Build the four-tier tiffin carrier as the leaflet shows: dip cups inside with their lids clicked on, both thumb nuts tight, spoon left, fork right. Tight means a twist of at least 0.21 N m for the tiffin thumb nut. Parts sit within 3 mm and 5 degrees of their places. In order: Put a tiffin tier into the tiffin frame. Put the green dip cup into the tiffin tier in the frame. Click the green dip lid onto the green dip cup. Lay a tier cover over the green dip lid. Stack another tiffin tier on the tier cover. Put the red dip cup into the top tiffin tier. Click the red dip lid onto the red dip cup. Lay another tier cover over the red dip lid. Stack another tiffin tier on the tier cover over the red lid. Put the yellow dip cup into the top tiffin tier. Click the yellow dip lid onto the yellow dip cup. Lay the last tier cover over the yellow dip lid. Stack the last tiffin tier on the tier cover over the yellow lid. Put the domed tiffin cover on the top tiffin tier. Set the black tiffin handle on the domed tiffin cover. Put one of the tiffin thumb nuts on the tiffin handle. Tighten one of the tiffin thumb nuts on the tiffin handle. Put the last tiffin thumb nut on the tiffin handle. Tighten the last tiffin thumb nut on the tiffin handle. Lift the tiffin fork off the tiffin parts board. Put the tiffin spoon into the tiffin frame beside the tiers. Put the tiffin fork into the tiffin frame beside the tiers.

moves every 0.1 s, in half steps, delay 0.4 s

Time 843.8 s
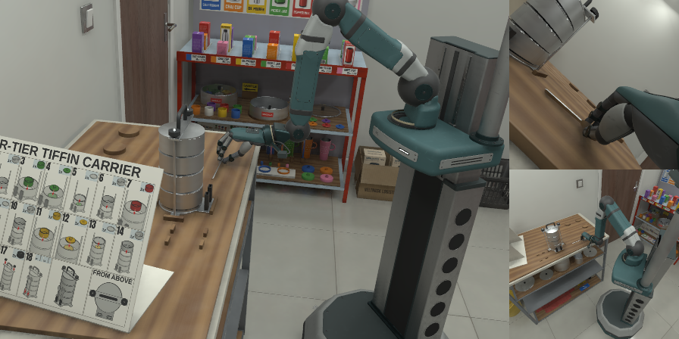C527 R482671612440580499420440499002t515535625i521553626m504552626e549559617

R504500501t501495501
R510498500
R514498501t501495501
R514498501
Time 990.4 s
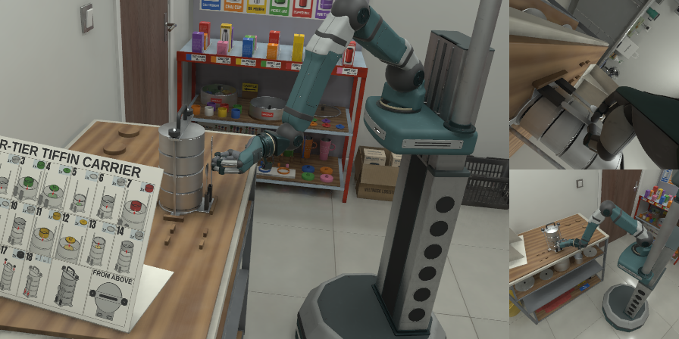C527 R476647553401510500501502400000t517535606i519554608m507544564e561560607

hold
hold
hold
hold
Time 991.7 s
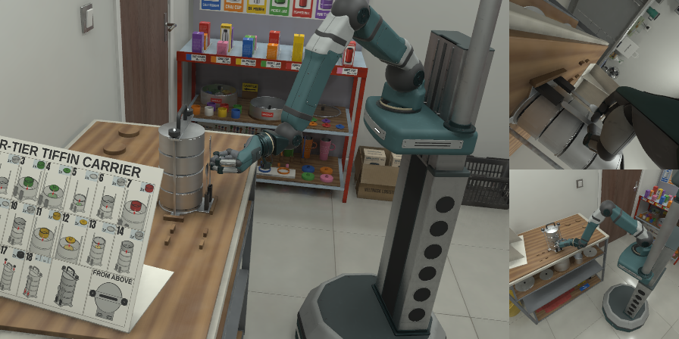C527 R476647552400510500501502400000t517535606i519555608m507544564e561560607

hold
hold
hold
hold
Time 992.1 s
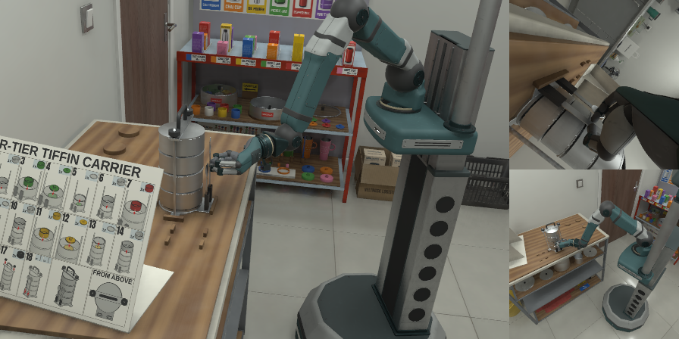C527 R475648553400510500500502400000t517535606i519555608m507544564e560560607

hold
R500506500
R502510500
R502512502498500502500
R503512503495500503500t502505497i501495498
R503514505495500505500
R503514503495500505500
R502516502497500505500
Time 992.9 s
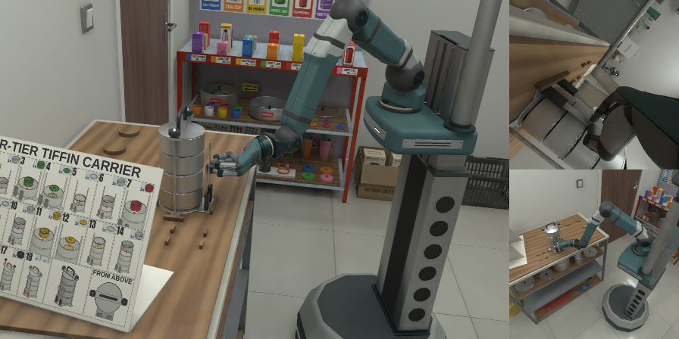C527 R476650553400510500500501400000t517535606i519555608m507544564e559562606

R502516502497500505500
R502520502499500504500
R502520500499500504500
R502518500499500504500t500504498
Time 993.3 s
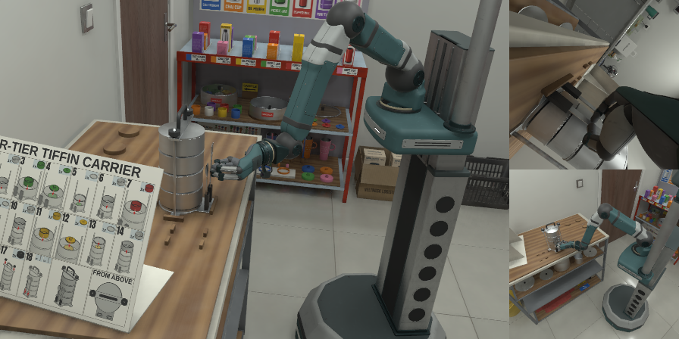C527 R476652553400507500500498400000t518535606i519554609m507544564e558564605

R502518500501500504500
R500514500
R500512500500500502500
R500506500
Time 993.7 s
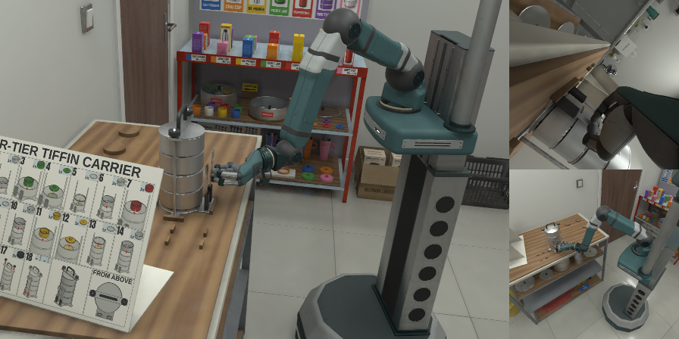C527 R477656553400503499500497400000t518535606i519554609m507544564e556570604

R500506500
R498504500500500498500
R498504500501500496500
hold
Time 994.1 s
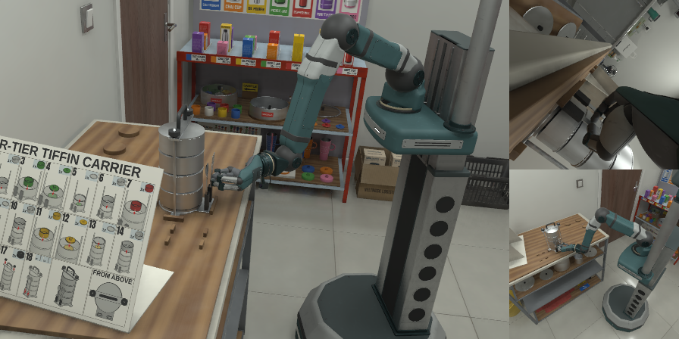C527 R477659553400502499501497400000t518535606i519555609m507544564e555572603

R500500502498500498500
R498500502498500498500
R498500500501500496500
R498500500
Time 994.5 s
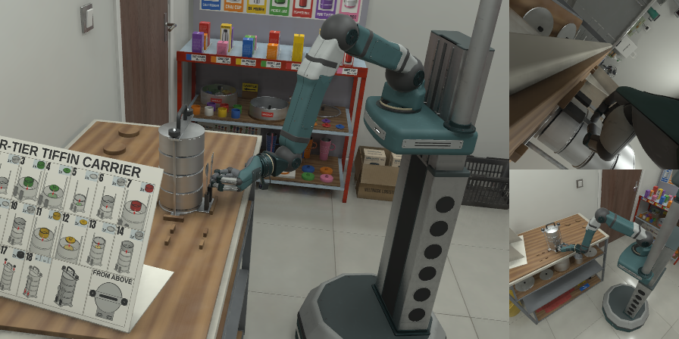C527 R476659553400503499500497400000t518535606i519555609m507544564e555572603

R500500500500500498500
R498498502498500498500
hold
R498498500498500498500
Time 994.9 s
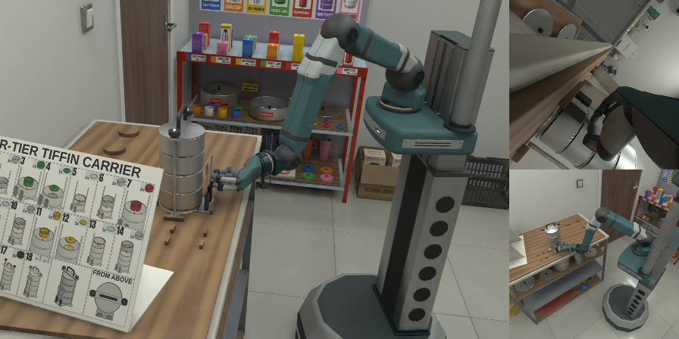C527 R476659553400505500500497400000t518535606i519554609m507544564e555572603

hold
R498500500500500498500
R498500502501500496500
hold
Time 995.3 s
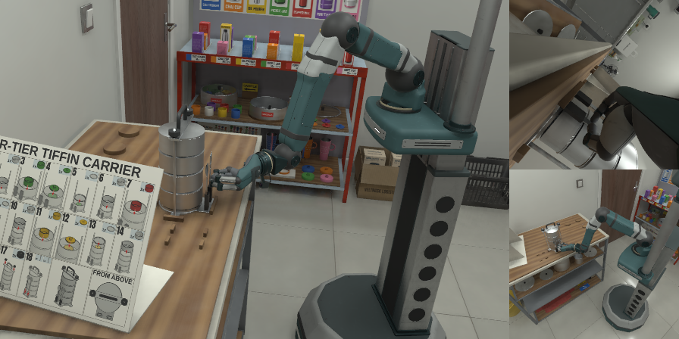C527 R476659554400507500500497400000t518535606i519554609m507544564e555571603

hold
hold
hold
hold
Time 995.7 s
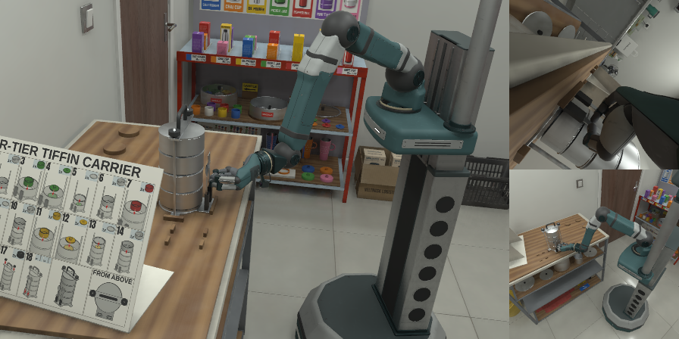C527 R475659554400509500500497400000t518535606i519554609m507544564e555570604

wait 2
R500498500
R502496500500500502500
hold
R502500500502500502500
R500500500501500504500
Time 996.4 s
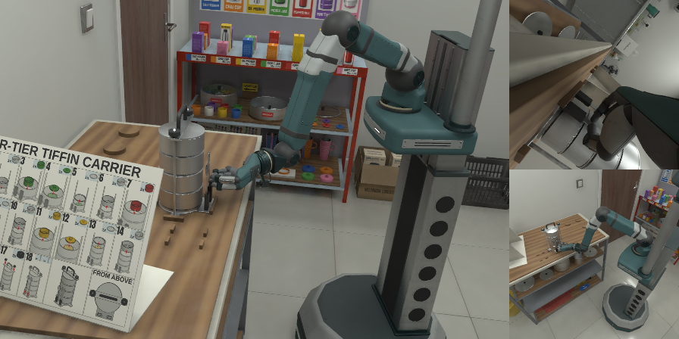C527 R475659554400509500500497400000t518535606i519554609m507544564e555570604

R500500500501500504500
R502500500
R502500500502500502500
R502500500501500504500
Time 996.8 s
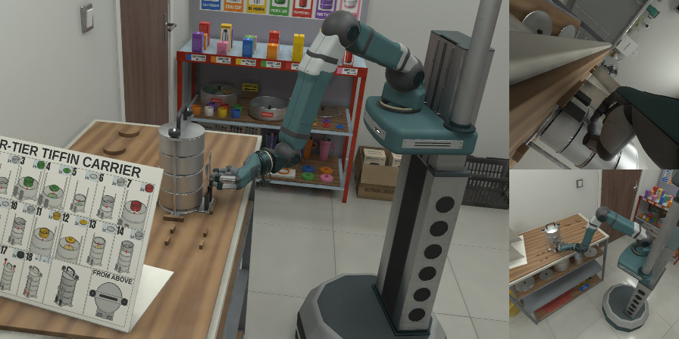C527 R476659554400507500500497400000t518535606i519554609m507544564e555571604

hold
R500500498502500502500
R502500498502500502500
R502500500501500504500
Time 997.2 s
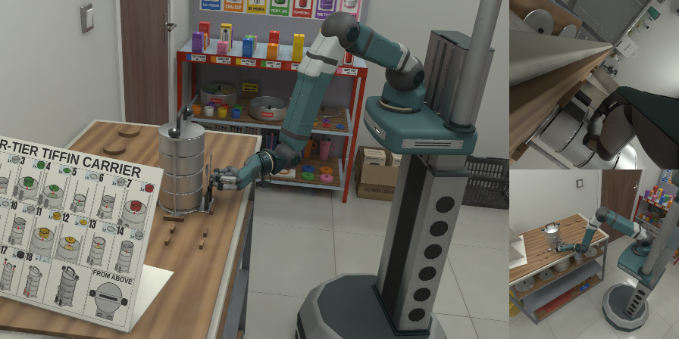C527 R476659554400504500500498400000t518535606i519554609m507544564e555571603

Rt500504499i501494496
R500500500502500502500
R502500500502500502500
R502500500501500504500
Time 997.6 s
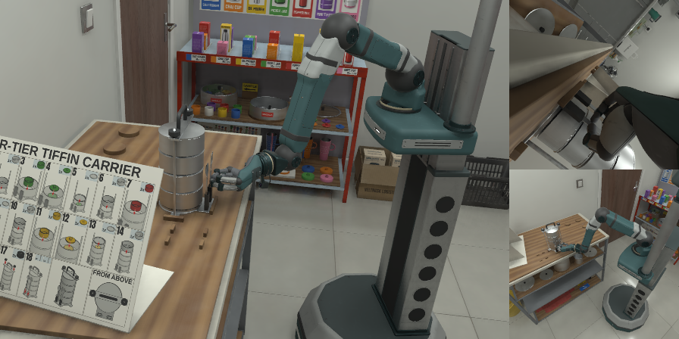C527 R476659553400503500500499400000t518535606i519554609m507544564e555572603

hold
R502502500
R502504500
hold
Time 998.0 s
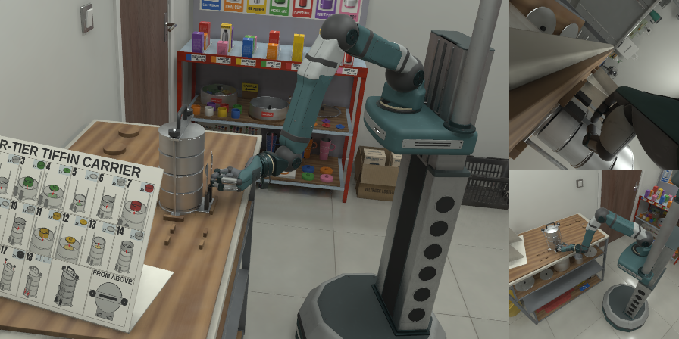C527 R476659553400501499501500400000t518534607i519553608m507544564e555572603

hold
R500500500t500505497i501496498
R500500500500500498500
hold
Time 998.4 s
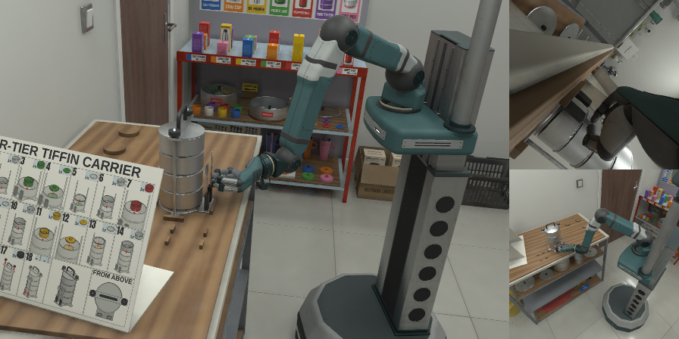C527 R477659553400500499501500400000t518533608i519553608m507544564e554573603

R498500502498500498500
R498500502498500498500
R498500500500500498500
R500500500500500498500
hold
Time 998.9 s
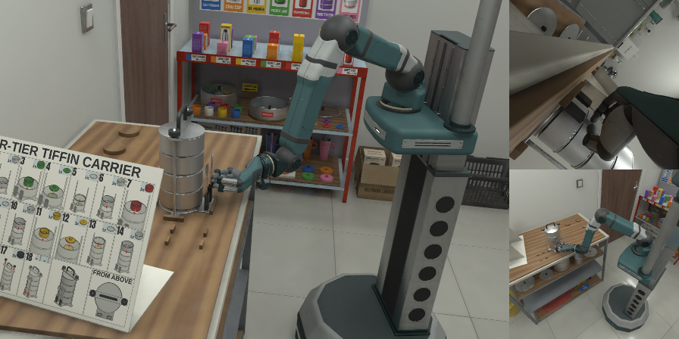C527 R477659553400500499501500400000t518534607i519553608m507544564e554573603

R498500502500500498500
R498500502500500498500
R498500500498500498500
R500500500498500498500
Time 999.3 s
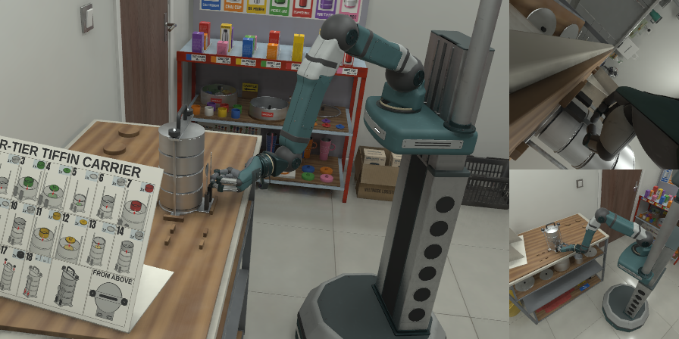C527 R476659553400502500500500400000t518534607i519553608m507544564e555572603

hold
hold
hold
hold
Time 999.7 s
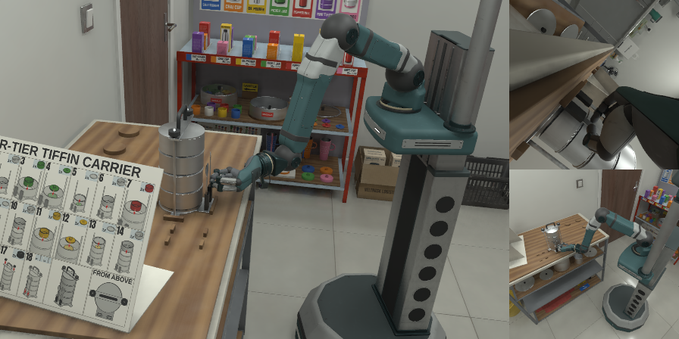C527 R476659553400503500500499400000t518534607i519553608m507544564e555572603

hold
hold
hold
R498500500
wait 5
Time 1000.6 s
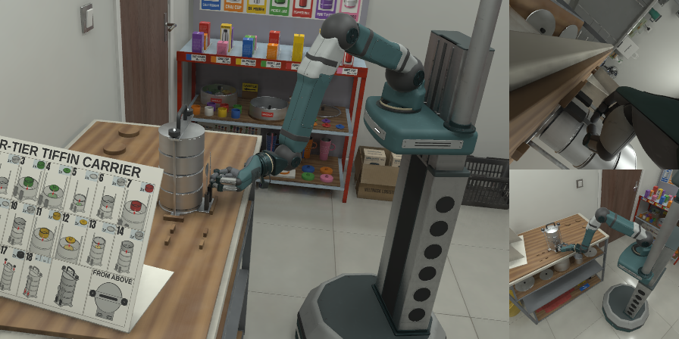C527 R476659553400504500500499400000t518534607i519553608m507544564e555572603

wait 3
R500498502
hold
R500496500
R500496500502500502500
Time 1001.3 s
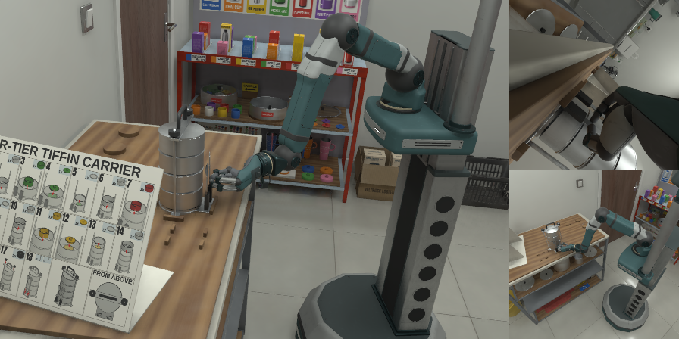C527 R476659553400504500500499400000t518534607i519554609m507544564e555572603

R500498500501500504500
R502500500
R502502500500500502500
R502500500499500504500i500497498
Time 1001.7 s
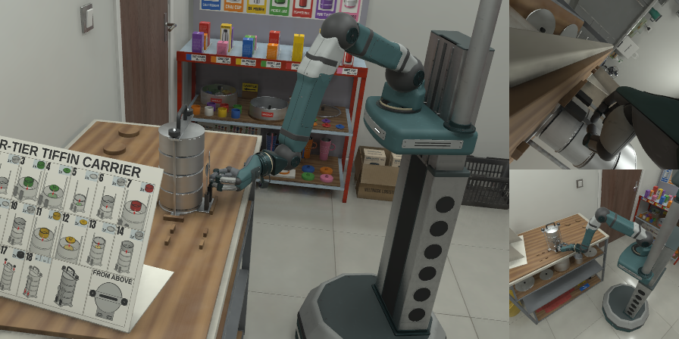C527 R476659553400504500500499400000t518534607i519554609m507544564e555571603

R502500500
R502500500501500504500t501505496
hold
R502502500501500504500
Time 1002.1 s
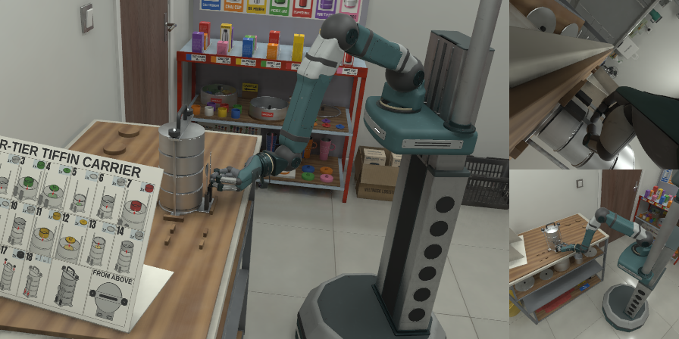C527 R476659554400501500500499400000t518534607i519554609m507544564e554572603

hold
R502500498500500502500
R500498498499500504500
R502500500
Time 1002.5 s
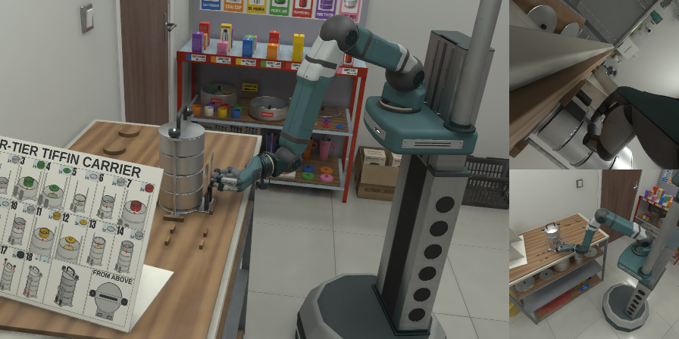C527 R476659554400499500500500400000t518535606i519555609m507544564e554573603

R502500500499500504500
R502500500t500504499i501495497
R502500500499500504500
hold
